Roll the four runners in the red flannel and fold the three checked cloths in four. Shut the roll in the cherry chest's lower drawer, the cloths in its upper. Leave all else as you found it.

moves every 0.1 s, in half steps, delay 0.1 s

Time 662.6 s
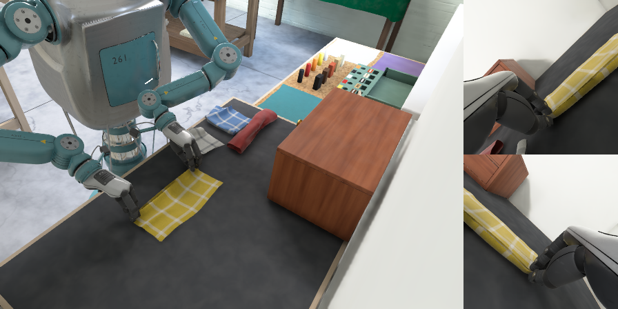C542 R450667376540588475575453453000t514535625i520548625m505549625e350603378 L482666421537589472431547555000t515463624i522450626m504451625e502619493

Rt501493499i500516501m500515500 Lt500509500i500482501m500485500
Rt501490500i500518501m500515501 Lt500511501i500485500m500486501
Ri500515499 Lt500508501
Ri500505498m500503500 Li500498499m500497500
R500500500i500500499 L500500500t500504500
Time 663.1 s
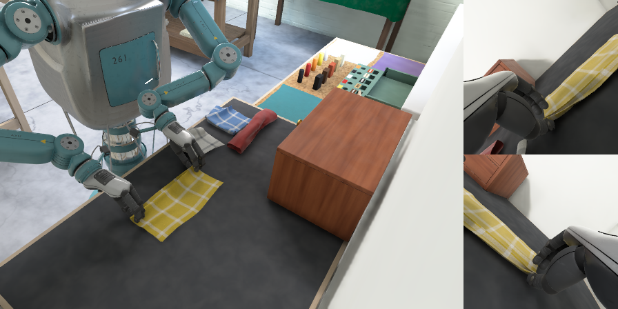C542 R450666376540588475574453453021t515530624i521567626m504566625e350603378 L482666421537588472431547555021t515470624i521434626m504434625e502619493

Lt500505500
Rt500496500i500499500
hold
Rt500496501
R503500499 L503500499t500504500
Lt500504501
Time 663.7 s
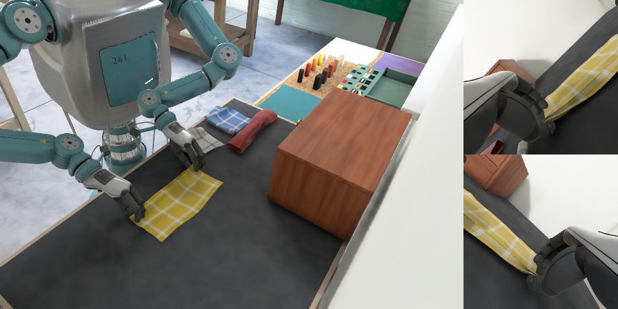C542 R450666376540588475575453453023t515528624i521566625m504566625e350603378 L482666421537589472431547555023t515472624i521434625m504434625e503619493

hold
L501500498
R501500498 Lt500502501
R503500499 L503500499
R503500499t499498500
Lt500501500
hold
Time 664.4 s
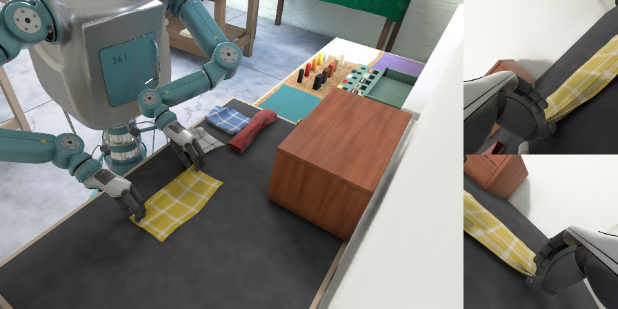C542 R451666375540588475575453453025t515526624i521566625m504566625e350603378 L483666421537589472431546555026t515474625i521434625m504434625e503618493

Rt499500500 Lt500499500
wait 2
R497500501499500502500 L497500501
R494498504t500501500 L494498504499500502500
R491496507501500503500 L489496507501500503500
R490494511502498505500t501501500 L488492509502500505500
R494488511504496508500 L489484507507504509500e511486500
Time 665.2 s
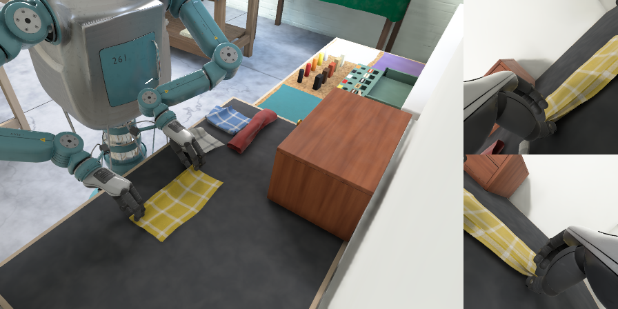C542 R449665376539589475575454453024t514527624i521566625m504566625e350602378 L482665421536589472430546555025t515473625i521434625m504434625e503619493

R500480511503494510500 L494476504511506512500e519478500
R507472509505490510500 L500468500514508515500e524474504
R511470510505488510500 L505464498515510518500
R514476509504482512500 L508468494514518514500
R516484510502474513500 L512478491512526508500
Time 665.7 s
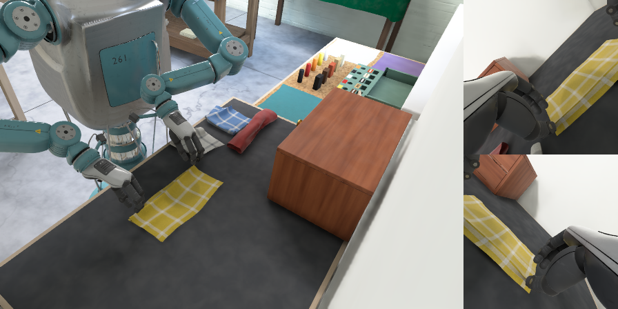C542 R450660379533593481582462457024t515527624i521566625m504566625e349598376 L480659422524595479429531563025t515473625i521434625m504434625e508614494

R518488510500470513500 L515484488511532506500
R519490511500468513500 L515486486511534504500
R521492512500468513500 L515486486509536503500e531460520
R519492511500468513500 L515486486509536503500
R519492511500468513500e524486487 L515486486509536503500
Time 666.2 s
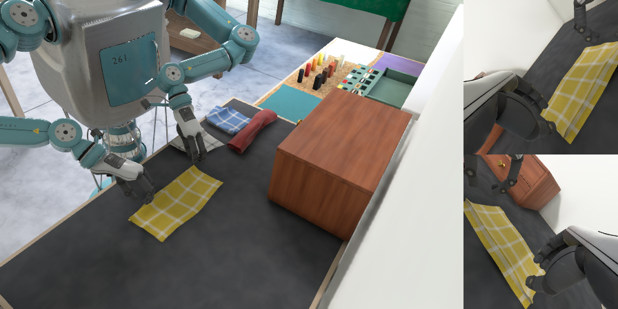C542 R454657382525596489594473480024t515527624i521566625m504566625e352595374 L483654420514598485449520583025t515473625i521434625m504434625e516605500

R519492511500468513500e528486487 L515484486509536505500
R521492512500468513500e533486486 L518486485509534505500
R519494513500466513500 L516490484509534503500
R516496514499466510500 L512494479508536501500
R512498515497466509500 L506498472508536501500
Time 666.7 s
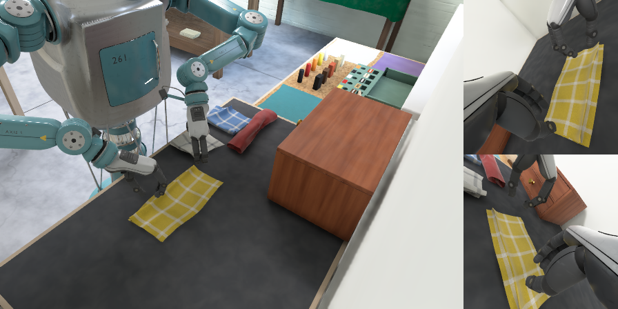C542 R459655386516599495598485509024t515527624i521566625m504566625e360591371 L487651416506599490478511597025t515473625i521434625m504434625e521595504

R511500517495466507500 L502502469506536500500
R511502517495464507500 L501504466504536499500
R509504516494464506500 L502506465504536499500
R509502516494464506500 L502506465505536498500
R507504515494466506500 L502506465503536497500
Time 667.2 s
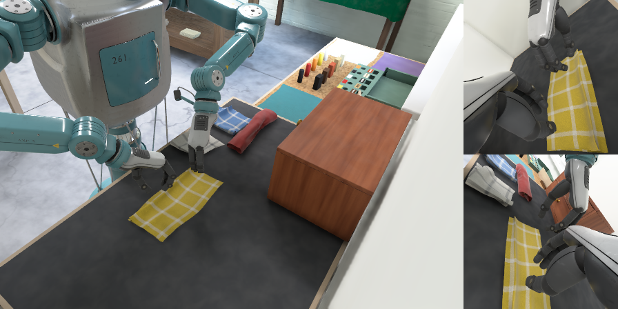C542 R462655390511599495591492541024t515527624i521566625m504566625e368590369 L488652408504600495511505599025t515473625i521434625m504434625e520589498

R509504516494466506500 L502506465503536497500
R509504516494466504500 L500508464504536499500
R509506516496468505500 L496510463503534499500
R509512516497472503500 L491516461501528498500
R509516516497476501500 L482524460501524498500
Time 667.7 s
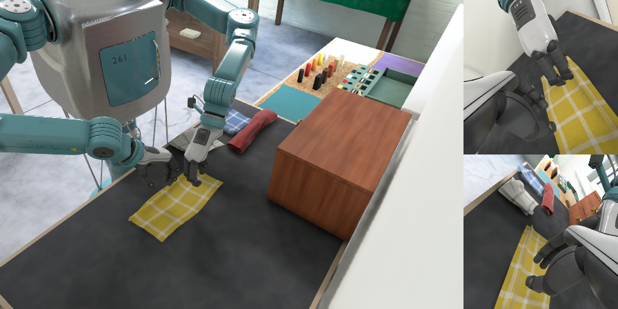C542 R464656394508599492574499567024t515527624i521566625m504566625e376592368 L488653398504600497542501591025t515473625i521434625m504434625e513591489

R510518514499480502500e530506500 L478528460500520500500
R511516512500482500500 L479526463500518500500
R509514510500486500500 L485520471501512498500
R504510508500490500500 L490514480499508497500
L495508490498504499500
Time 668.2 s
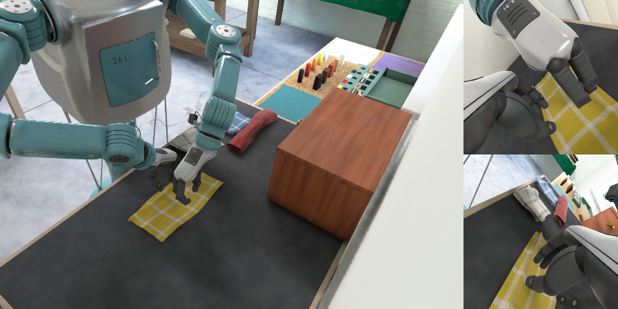C542 R467660398508599493561500580024t515527624i521566625m504566625e383594368 L483660388504600497558500582025t515473625i521434625m504434625e499598478

hold
R501500503
hold
R500500500t500497500i500503500m500503500 Lt500502499i500497500m500497500
R500502500t500492500i500509500m500509500 L500502500t500508499i500491500m500491500
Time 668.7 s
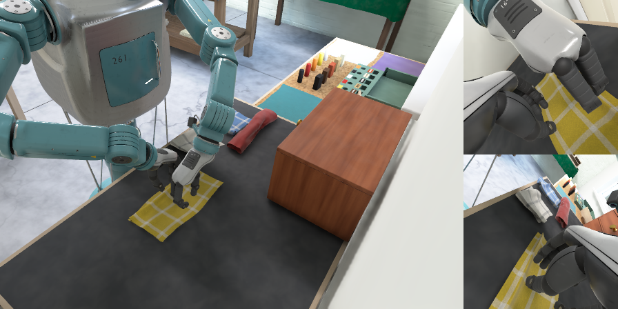C542 R467661398508599493559501581024t515527624i521566625m504566625e384594368 L482661387504600496559500581025t515473625i521434625m504434625e496599476

R498504499t500489500i500511500m500512500 L499504502t500511500i500489500m500489500
R497506501 L499506502
R497508501i500504500 L499510502i500496500
R497508501 L497512501
R496510501 L497512503
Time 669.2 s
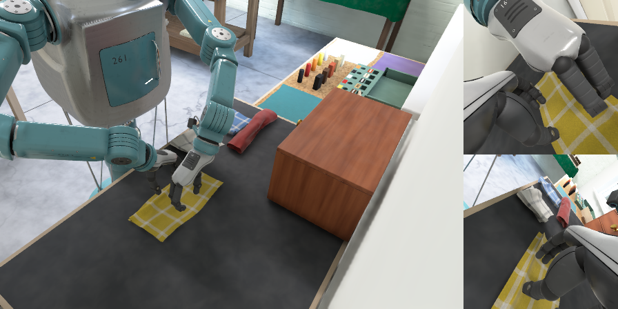C542 R467662398508599493559501581047t515516624i521578625m504578625e384595368 L482662387504600496559500581047t515484625i521422625m504422625e496600477

R495510502 L499510504
R497510503502500501500 L499512502
R497510501 L499512502
R500512500 L500510500
R500512500 L500510500501500498500
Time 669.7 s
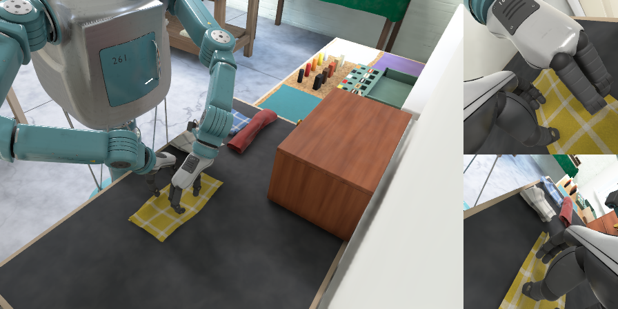C542 R466665399508599494559500581047t515516624i521578625m504579625e383596368 L482665388504600496559500581047t515485625i521422625m504422625e496601477

R500510500 L498510499
R500508500 L498508499
R500506500 L500504500
L500502500
hold
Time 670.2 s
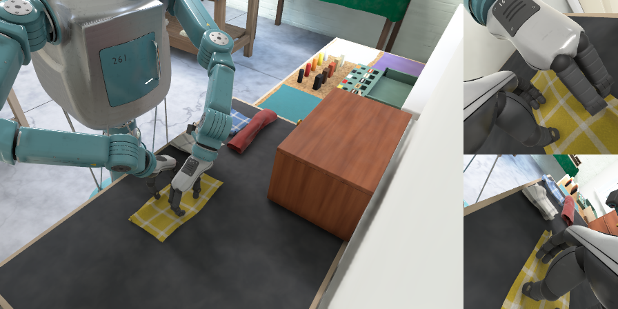C542 R466667399508599494559500581047t515516624i521578625m504579625e384597369 L482667388505600497559500581047t515485625i521422625m504422625e495602476

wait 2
R500502500 L500502500
R501506498 L500506500
R501508498 L500508500
R500508500 L502508501
R500508500 L502508501
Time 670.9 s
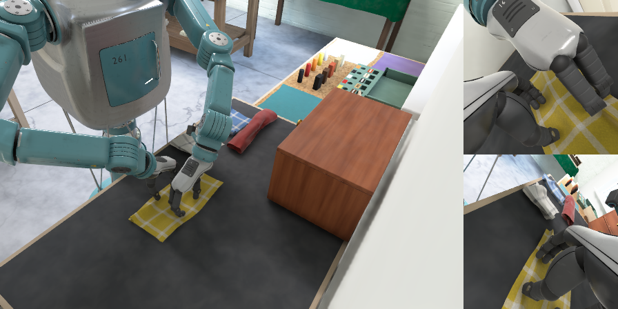C542 R466668399508599494559500581047t515516624i521578625m504578625e384598369 L482668388505600497559500581047t515485625i521422625m504422625e494603476

Lm500499501
Li500499501
Rm500500501
Ri500502501 Li500498501
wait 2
Li499497500m500498500
Rt500504500i500496500m500495500 Lt500495500i500504500m500504500
Rt500505500i500495500m500494500 Lt500494500i500506500m500505500
Rt500505500i500494500m500494500 Lm500505500
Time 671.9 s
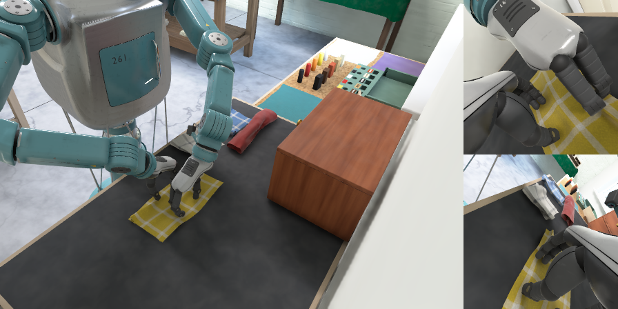C542 R466668399509599494559499581046t515516624i521577626m504577626e384598369 L482668388504600496559501581047t515484625i521423626m504422626e494603476

Rt500505500i500494500m500494500 L502508501t500495500i500506500m500506500
Rt500505500i500494500m500494500 Lt500495500i500506500m500506500
Rt500505500i500493500m500494500 Lt500495500i500507500m500506500
Rt500505500i500493500m500494500 Lt500495500i500507500m500506500
Rt500505500i500493500m500494500 Lt500495500i500507500m500506500
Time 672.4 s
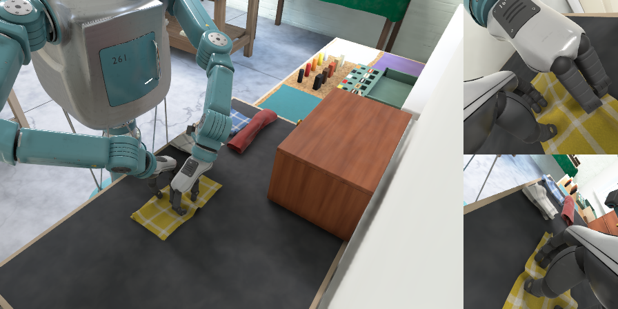C542 R466668399509599494559499581032t515522625i521570626m504567626e384598369 L481668388504600496559501581031t515477625i521430626m504432626e494603476

Rt500505500i500493500m500494500 Lt500495500i500507500m500506500
Rt500506499i500492499m500494499 Lt500494499i500508499m500506499
Rt500506499i500492499m500494499 Lt500494499i500508499m500506499
Rt500505500i500493500m500494500 Lt500495500i500507500m500505500
R499508497i501495500m500495500 Li500505500m500504500
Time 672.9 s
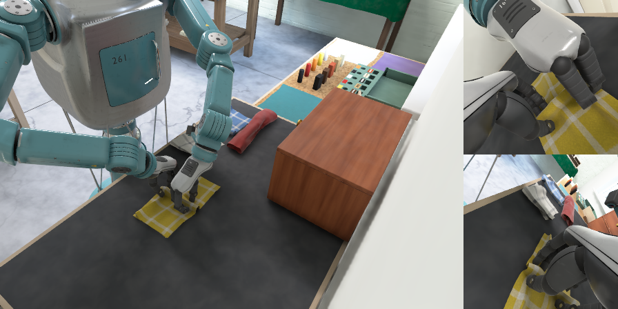C542 R466668399509599494559499581015t515529624i521560625m504558625e384598369 L481668388504600496559501581014t515470624i521441625m504441625e494603476

Rt500504500i501494500m500495500 Lt500496500i500506500m500505500
Rt500506500i500493500m500494500 Lt500495500i500507499m500505500
Rt501507500i500493500m500494500 Lt500494500i500507499m500505500
Rt501507499i500493498m500495499 Lt500494500i500506499m500505500
Rt501508499i500494498 Lt500498499i500501499m500506499
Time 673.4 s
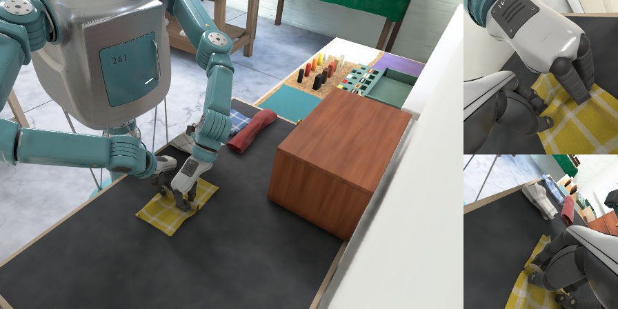C542 R466668399509599494559499581003t514533625i521553626m504550626e384598369 L481668388505600496559501581002t515465625i521448626m504447626e494603476

Rt501509498i499495498m500496498 Lt501493498i500505499m500503499
Rt502514496i499493497m501494497 Lt501487496i499509497m500504498
Rt502519494i499490496m501492496 Lt502482495i499512496m500505497
L504510501502500501500t502482494
Lm501505497
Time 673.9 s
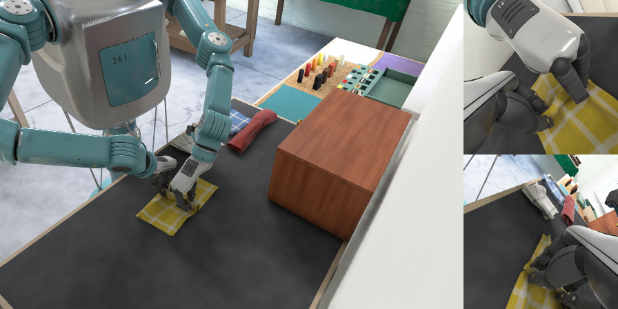C542 R466668399509599494559500581001t514533625i521548625m504550627e384598369 L481668388505600496559500581001t515465625i522450626m504449626e494603476

hold
R498510499 Lm501506497
hold
L502508501
R497510501
hold
L502510501
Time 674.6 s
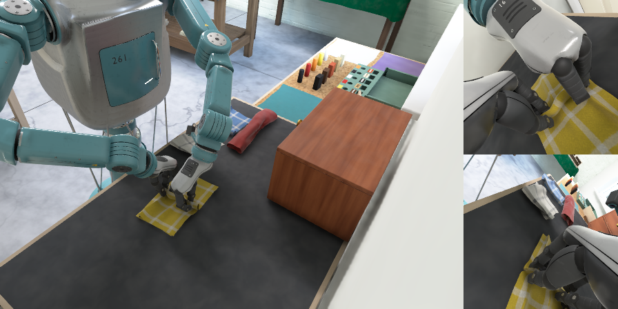C542 R466668399509599494559500581001t514533626i522548625m503550626e384598369 L481668388504600497559500581000t515465625i522450625m504449626e493603476

R499510502
L502508501
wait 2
L501508498
R499510502
hold
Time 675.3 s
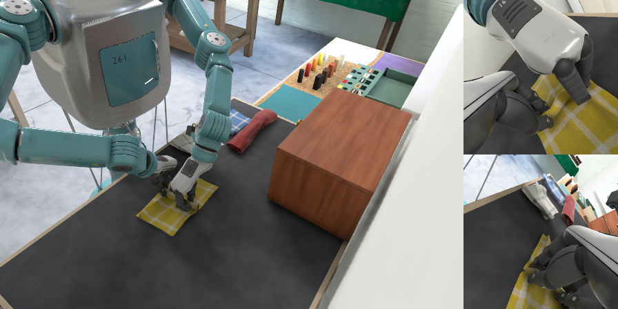C542 R467668399508599494559500581001t514533626i522548625m503550626e384598369 L481668387504600497559500581000t515465625i522451625m504449626e492603475

Lt501481494
R499510502
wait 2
R499504502 L502504501
R499498502 L502498501
R500488500 L502488501
R498478499 L500478500
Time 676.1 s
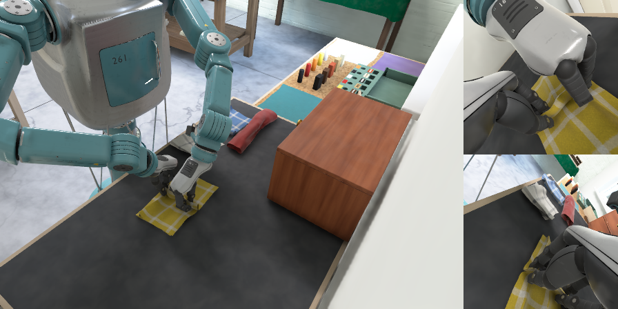C542 R467668399508599494559500581000t514533626i522547625m503550626e384598369 L481668387504600497559500581000t515465625i522451625m504449626e493603475

R498472499 L500470500
R500470500 L500468500
R502470501 L502470501
R500472500 L500472500
R500478500 L500478500
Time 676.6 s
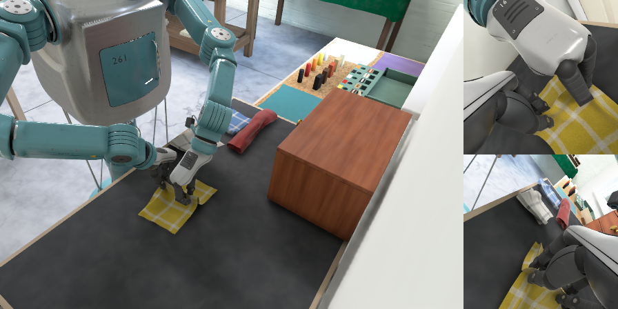C542 R467660399508599494559500581000t514533625i522547625m504549626e383595368 L481660387505600497559500581000t515465625i522450625m504449626e496599476

R500486500 L500486500
R500494500
hold
L500500500
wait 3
R500496500 L500494500
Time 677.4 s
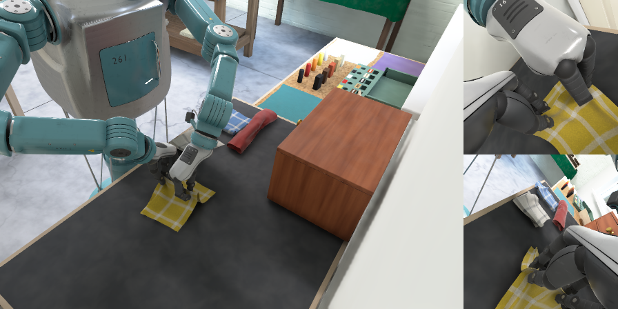C542 R467657399508599494559500581000t514533625i522547625m504549626e383593368 L481657387505600497559500581000t515465625i522450625m504449626e497597477

R500488500 L500486500
R500476500 L498476499
R498468499 L499468497
R497462501498500499500 L497464497
R496462501497500501500e495476496 L494462498497502501500
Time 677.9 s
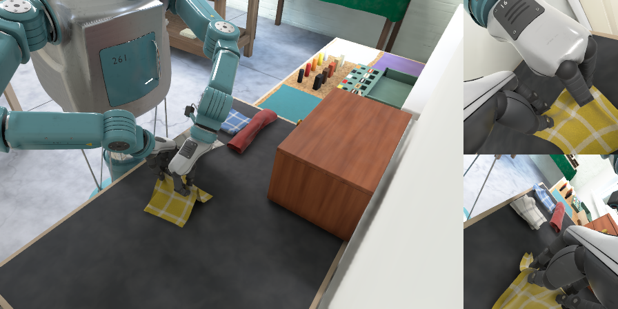C542 R466651399508599494559500581000t514533625i522547625m504549626e382592368 L481651387504600497559500581000t515465625i522450625m504449626e499595477

R490462499494502504500 L490460499494502504500e516480510
R483462500491502507500 L483462500490500509500e523484514
R477464500486502510500 L477464500488500511500
R471466498483502511500 L471466498485502512500
R467472497485502512500 L467472497483502511500
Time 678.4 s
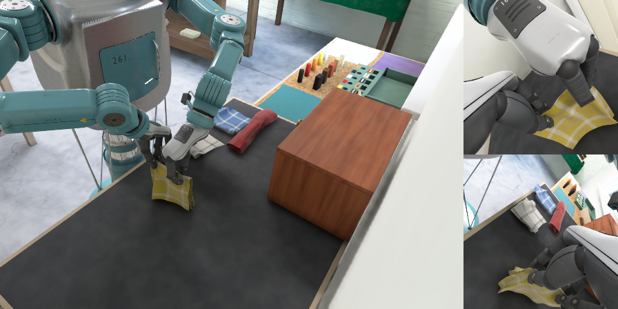C542 R462641399503599485560510579000t514533625i522547625m504549626e380585367 L476641386499599489559510580000t515465625i522450625m504449626e503591479

R461480497485502512500 L463482497483500511500
R456490497485502512500 L455490497485502512500
R452498498485502512500 L450498497485502512500
R448502497486502510500 L450502497485500512500
R448502497488502511500 L450504497486500510500
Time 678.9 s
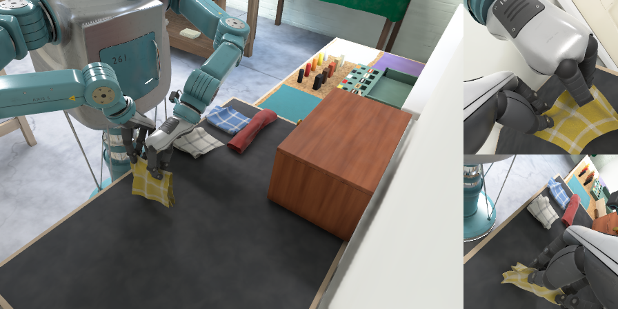C542 R450638398492596472560527576000t514533625i522547625m504549626e376581367 L465637385488596475558527577000t515465625i522450625m504449626e506594482

R451502495488502511500 L450502497486502510500
R455502497488502511500 L453502496488502511500
R465502498490500509500 L465502498491502507500
R475502498494500506500 L477502498494500504500
L490500499497500503500
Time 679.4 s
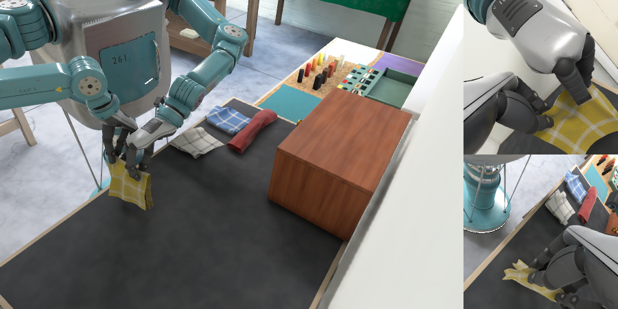C542 R438638396484591462558539571000t514533625i522547625m504549626e370580367 L453638384480592465556539573000t515465625i522450625m504449626e504600483

hold
R499500502 L500500500
hold
hold
hold
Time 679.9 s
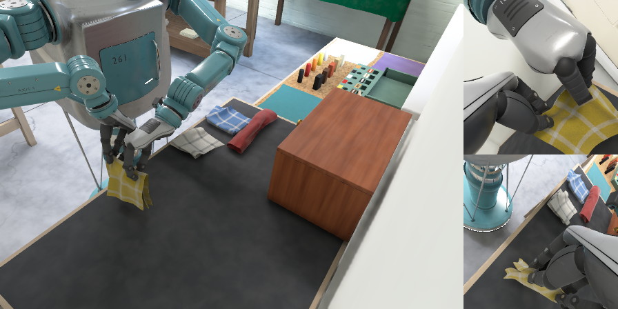C542 R437638396484591461558540571000t514533625i522547625m504549626e369580367 L452638384479591465556541572000t515465625i522450625m504449626e504600483

hold
hold
hold
hold
hold
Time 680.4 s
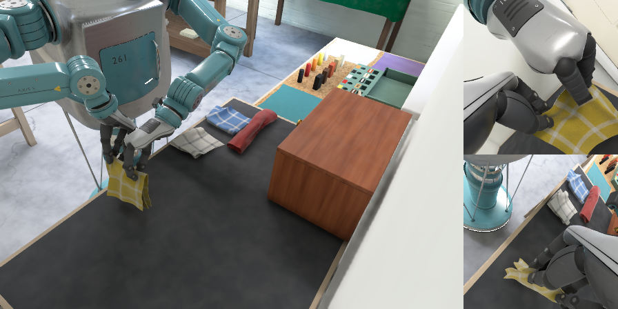C542 R437638396484591462558540571000t514533625i522547625m504549626e369580368 L452638384479591465556541572000t515465625i522450625m504449626e504600483

hold
hold
hold
hold
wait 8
R499504502497500501500 L501504503497500501500e505498504
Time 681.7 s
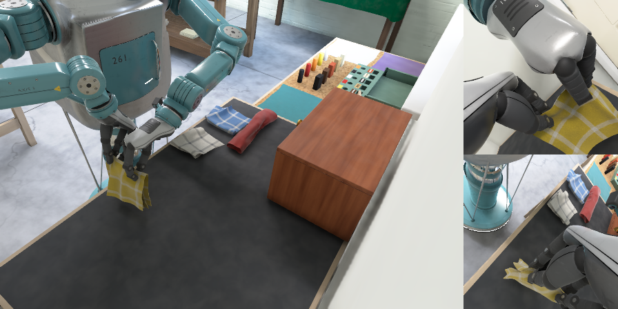C542 R437638396484591462558540571000t514533625i522547625m504549626e369580367 L452638384479591465556541572000t515465625i522450625m504449626e504600483

R500508506497500503500 L500510506
R504516514494502504500 L504516514495500502500
R506520519494502504500 L506520519492500504500
R510522525495500502500 L510524525494500504500
R513522528497500503500 L514524526497500503500
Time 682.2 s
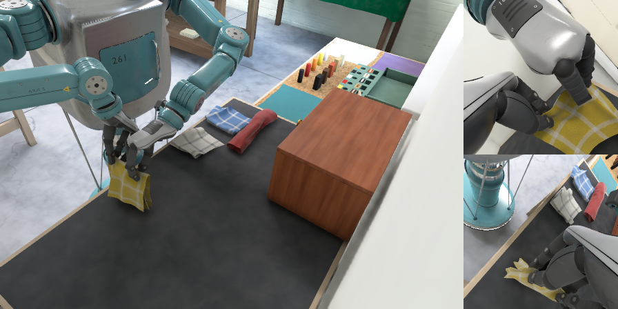C542 R438641399481589458557544569000t514533625i522547625m504549626e373581367 L452641386478589461555544571000t515465625i522450625m504449626e506603486

R515524529497500501500e541502498 L518524528
R518522528e540502499 L520522528497502501500
R519522530e542512502 L519522530
R521524531 L521522531
R521524531500500500500 L521524531
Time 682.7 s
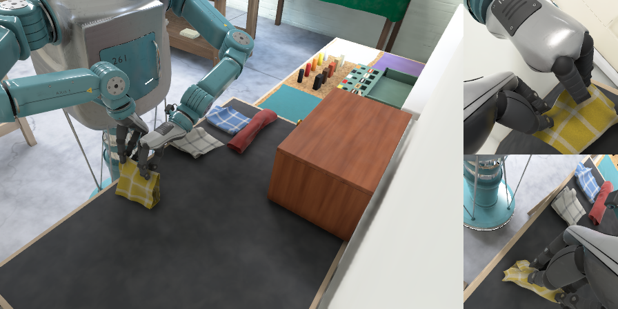C542 R442647406480588457556547568000t514533625i522547625m504549626e384583367 L457647394476588459555547569000t515465625i522450625m504449626e511608494

R521522531 L522524529
R520524528 L520524528
R519524526 L519524526503500499500
R517526525503500499500 L517524525
R517526525 L517526525
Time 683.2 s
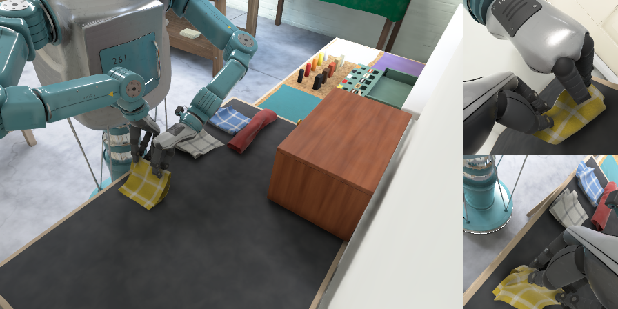C542 R448654414480588456556547568000t514533625i522547625m504549626e395588368 L462653401476588460555547569000t515465625i522450625m504449626e514612502

R517524525 L517526523
R517522523501500498500 L517524523
R515522522 L515522522503500499500
R514522520 L514522520
R512520519 L512522519e502506518
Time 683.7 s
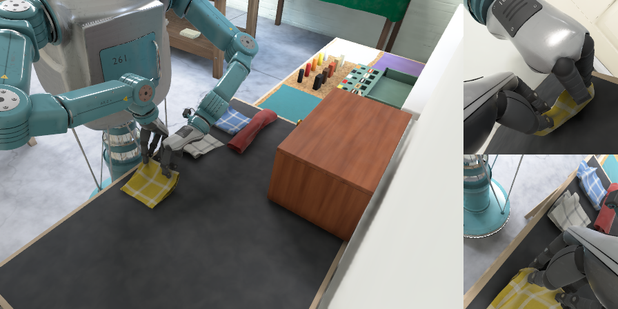C542 R452660420481588457557546569000t514533625i522547625m504549626e403593371 L467660408477589460555546570000t515465625i522450625m504449626e515616509

R512520519 L514520520e502506520
R513516517 L513516517e502506520
R511514517503500499500 L511514517
R509512516 L512512515
R510510514 L510510514503500499500
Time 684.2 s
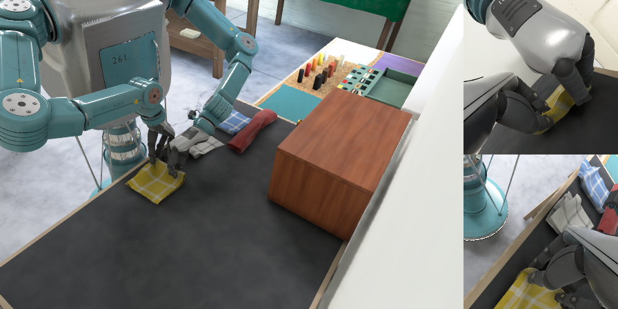C542 R456665425481589458557545569000t514533625i522547625m504549626e408596374 L470665413477589461555545570000t515465625i522450625m504449626e516618514

R509506512501500498500 L509508512
R506504508 L506504506
L503502503
hold
hold
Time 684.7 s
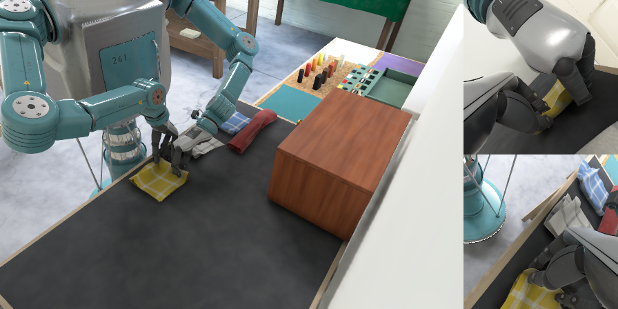C542 R458666428482589459557544569000t514533625i522547625m504549626e410598375 L472666415477590462555544571000t515465625i522450625m504449626e516619516

hold
R498500499t502517494i498494497m501495497 Lt501484495i498508497m500504498
R497500497t502508497i499504501m500504499 Lt501493498i499498500m500496499
R497498497t501498499i500511500m500514499 Lt500504499i499487501m500488500
R497498497t501494499i500518501m500516499 L499498497t500508499i499489499m500486499
R498496495t501491500i500519499m501513500 Lt500510500i499483499m500489500
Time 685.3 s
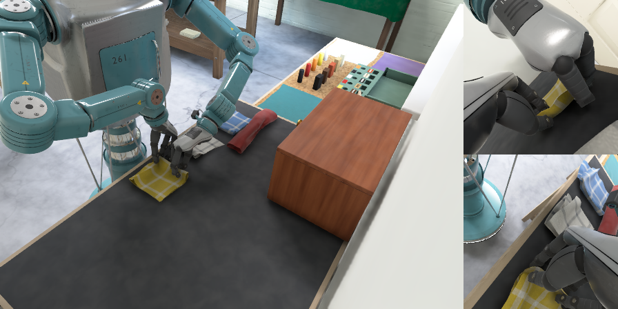C542 R457666427482589459557544569006t515534624i521553626m504558625e410598375 L472666415477590462555544571008t515465624i521444627m504441626e516619516

Rt500495500i500511500m500506500 Lt500506500i500491499m500495500
R499498497i500503500 Lt500502500
R499498497
R497498497 L498500499
R497498497
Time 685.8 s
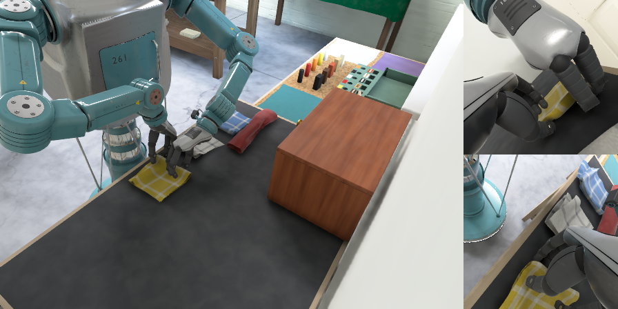C542 R457666426482589459557544569024t515527624i521567625m504567625e409597374 L472666415477590462555544571025t515473624i521433625m504434625e516618516

R499498497
hold
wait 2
R501500503 L501498503
R504498506 L504498506
R509496512502498501500 L507496509501498498500
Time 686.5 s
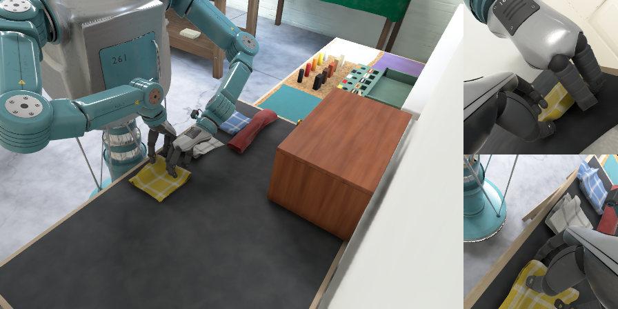C542 R457665426482589459557544569024t515527624i521567625m504567625e408597374 L472666415477590462555544571025t515473624i521433625m504434625e516618516

R511494517503498499500 L509494512
R512494519 L512494515503500499500
R512492519503500499500 L512492515503500499500
R511484517505500498500 L510484514503498497500
R509478512508500494500 L509478512506498494500
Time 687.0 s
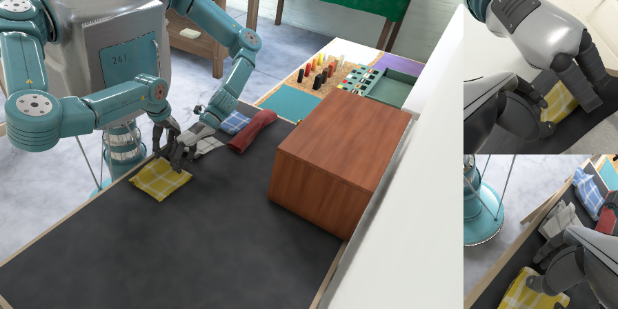C542 R460663431483590461557542571024t515527624i521567625m504567625e412597376 L475664418479591463555542572025t515473624i521433625m504434625e519616519

R506470508509502493500 L509468510509498493500
R504464506512502491500e484478486 L508462507512496491500
R502458501515506488500e472480482 L511456504514496486500e521442484
R499456496517510487500 L514454503515496482500e517440481
R497454490518512485500 L517450500515494482500
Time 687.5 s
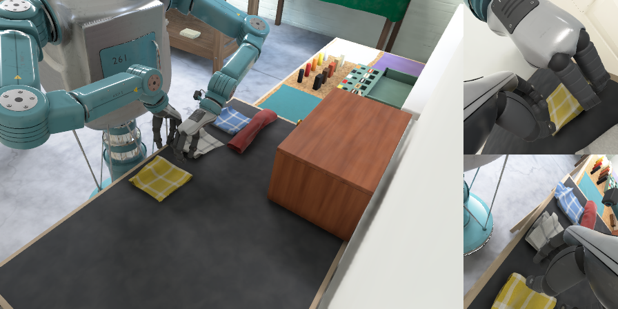C542 R461654433490595471562529572024t515527624i521567625m504567625e409594373 L478655421490595471556529577025t515473624i521433625m504434625e524605518

R495456490515512486500 L519454500513494481500
R496466492512510489500 L517464500510494482500
R498478495509508493500 L511476500508496488500
R499488497 L504488499
hold
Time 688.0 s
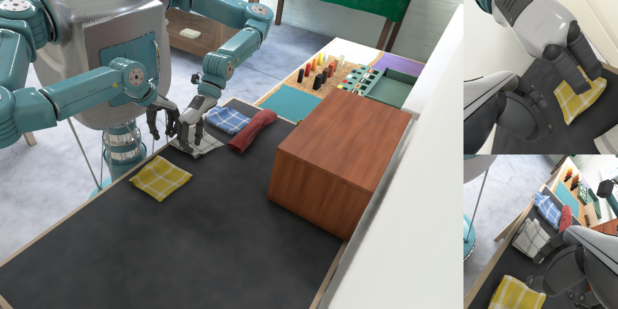C542 R460645431497598483571514569024t515527624i521567625m504567625e397591369 L482645421504598481556514582025t515473624i521433625m504434625e526594514

hold
hold
B500501500
B500509500
B500524500
R503500503500500500500 B500539500
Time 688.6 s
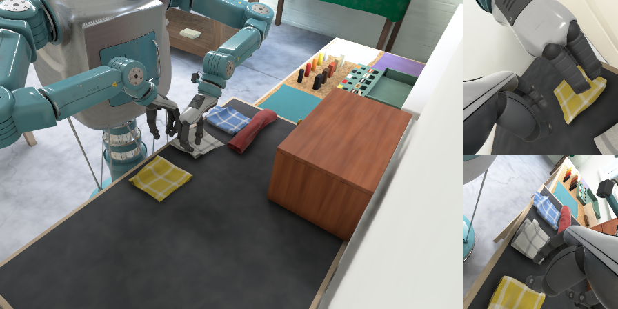C542 R461645432497598483571514569024t515527624i521567625m504567625e398591370 L483645422504598481556513582025t515473624i521433625m504434625e527593515

B500549500
B500551500
B500545499
B500532499
B500516500
